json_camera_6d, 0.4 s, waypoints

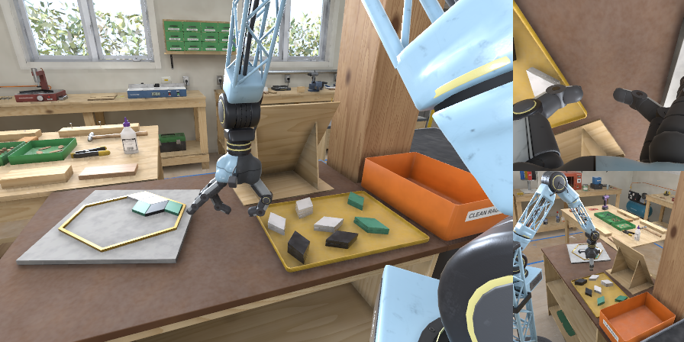R -46 114 749, -2 92 40, -99 -8 13, 46, tips 0 -36 158, 30 125 157, 0 33 161, -30 125 157. Base. Camera 1329, 1 -92 -39
{"arm": {"position": [-0.046, 0.114, 0.749], "rotation": [-0.152, 0.394, -0.907, -0.988, -0.079, 0.131], "gripper": 0.046, "thumb": [0.000, -0.036, 0.158], "index": [0.030, 0.125, 0.157], "middle": [0.000, 0.033, 0.161], "ring": [-0.030, 0.125, 0.157]}, "base": [0.000, 0.000, 0.000]}

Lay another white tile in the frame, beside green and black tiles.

{"arm": {"position": [0.056, 0.115, 0.755], "rotation": [-0.198, 0.384, -0.902, -0.980, -0.087, 0.178], "gripper": 0.046, "thumb": [0.000, -0.036, 0.158], "index": [0.030, 0.124, 0.156], "middle": [0.000, 0.033, 0.161], "ring": [-0.030, 0.124, 0.157]}, "base": [0.000, 0.000, 0.000]}
